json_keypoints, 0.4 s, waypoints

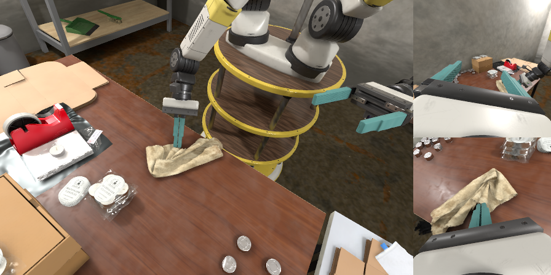R 615 -49 18, 54 40 -74, 59 -81 0, 2. L 515 292 316, 82 -57 -7, -57 -78 -26, 110. Camera 974 244 586, -59 -31 -75, -59 80 13
{"right": {"points": [550.1, -96.4, 106.9, 609.0, -40.1, 18.1, 621.8, -57.7, 18.1]}, "left": {"points": [416.8, 360.8, 324.8, 478.0, 241.6, 299.4, 551.8, 343.1, 333.1]}}

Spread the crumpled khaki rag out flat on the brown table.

{"right": {"points": [553.5, -95.7, 119.3, 612.7, -40.0, 30.4, 624.8, -56.7, 30.4]}, "left": {"points": [419.8, 350.6, 320.4, 491.8, 247.2, 297.3, 543.5, 317.3, 319.9]}}
